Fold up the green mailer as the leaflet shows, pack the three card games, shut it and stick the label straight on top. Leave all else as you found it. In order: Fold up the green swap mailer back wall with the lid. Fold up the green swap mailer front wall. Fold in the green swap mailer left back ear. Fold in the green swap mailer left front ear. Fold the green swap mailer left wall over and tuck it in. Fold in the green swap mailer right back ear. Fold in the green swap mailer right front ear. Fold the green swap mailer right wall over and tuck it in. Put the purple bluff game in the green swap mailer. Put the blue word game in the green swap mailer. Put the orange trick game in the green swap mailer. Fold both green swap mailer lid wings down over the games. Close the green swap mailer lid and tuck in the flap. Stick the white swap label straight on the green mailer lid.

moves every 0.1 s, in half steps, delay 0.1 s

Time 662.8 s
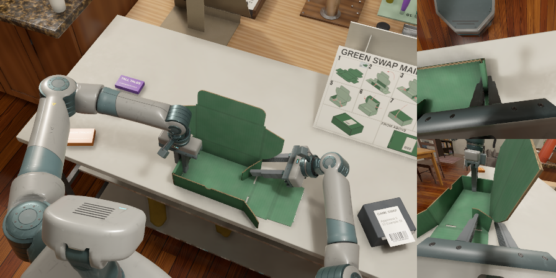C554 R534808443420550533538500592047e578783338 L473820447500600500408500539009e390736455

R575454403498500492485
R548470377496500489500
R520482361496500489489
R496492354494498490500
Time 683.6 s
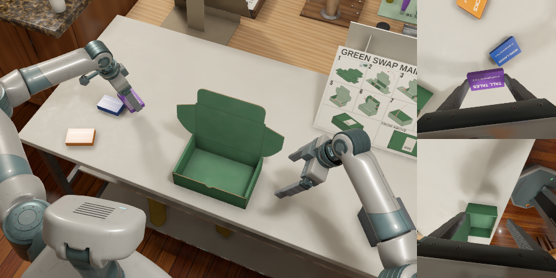C554 R550778415454587519462500408121e603743324 L427802505522596515446499584099e346729441

L535478338498572501500
L548480344498572501500
L567482354497572499500e522496515
L597488381497572499500e563498540
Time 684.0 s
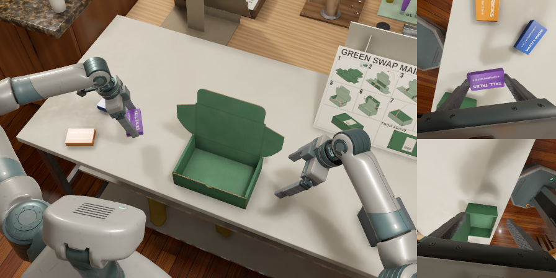C554 R550778415454587519462500408121e603743324 L432798480525597506482499598099e339728437

L624492407498568501500e600502560
L640496427498556501500e625504568
Re500498500 L645498436500538500500
L646496440499520498500
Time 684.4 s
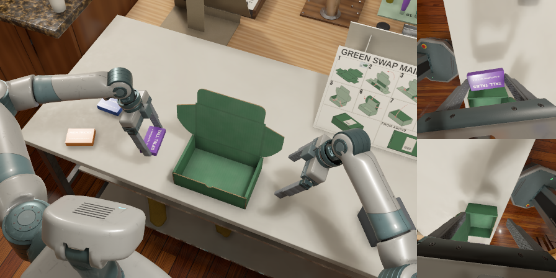C554 R550778415454587519461500408121e603743324 L453797458524597493529500596099e354728445

L646496440
L646498440
L645498443
L645498443
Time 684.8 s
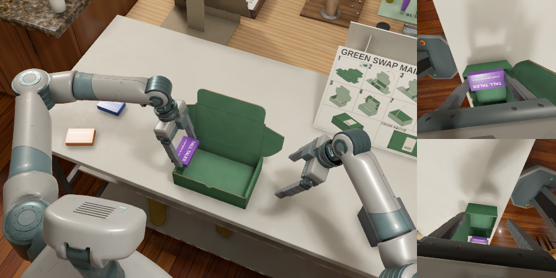C554 R550778415454587519462500408121e603742324 L480797448524597490537500593099e379729454

L645498443
L644504446e654508498
L637508452e645506490
L593508469
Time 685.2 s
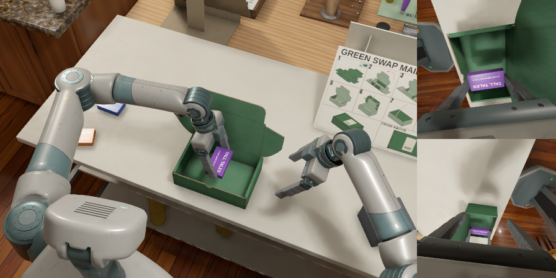C554 R550778415454587519462500408121e603742323 L507797438523597490537501593099e407730456

L542502485
hold
hold
L496498500500502500500
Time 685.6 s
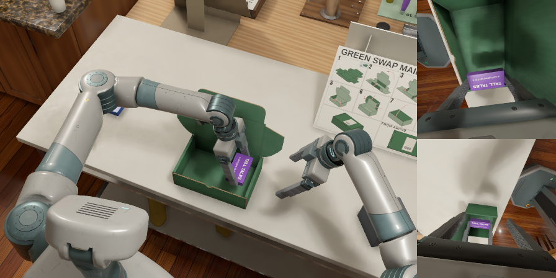C554 R550778415454587519462500408121e603742323 L519799434524597490537500593099e419730455

hold
hold
L496538500
L494576501
